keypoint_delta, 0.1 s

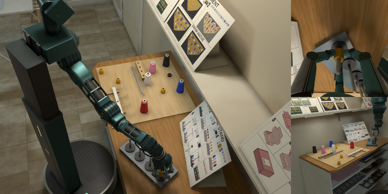R 130 1366 733, 2 100 1, -96 2 27, 23, tips 0 -21 151, 17 10 151, -16 10 151. Base. Camera 1440, 3 74 67, 100 -4 0

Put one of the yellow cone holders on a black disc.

R499514500487500503515500495t500510495i488493493m513493493 B500500500
